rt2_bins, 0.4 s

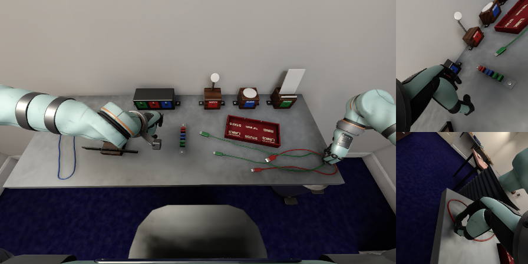R 346 -447 5, 0 0 -100, -86 51 -1, 0, tips 15 34 96, 15 46 98, 5 36 56. L 406 130 85, -1 0 -100, -98 22 1, 19, tips 14 -17 91, 14 -61 91, 5 -37 62. Base. Head 0 50. Camera 153 0 515, 51 0 -86, 0 -100 0

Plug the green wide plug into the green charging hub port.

0 128 129 128 128 128 128 27 127 103 124 128 152 124 128 128 130 138 88 113 125 132 120 194 128 128 128 128 128 128 128 128 128 128 128 128 128 128
